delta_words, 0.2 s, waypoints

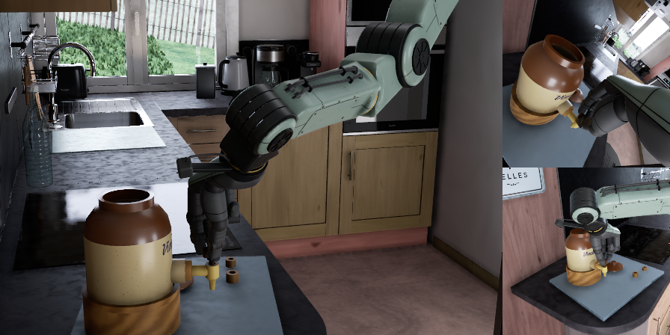R -59 376 953, -3 100 8, -39 -9 92, 4, tips 19 44 148, 31 67 150, 8 67 150, -13 48 78. Camera 514, 0 26 97, 100 0 0

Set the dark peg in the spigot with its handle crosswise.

R down 1 close 4t504531486i497486495m498484492r500500496
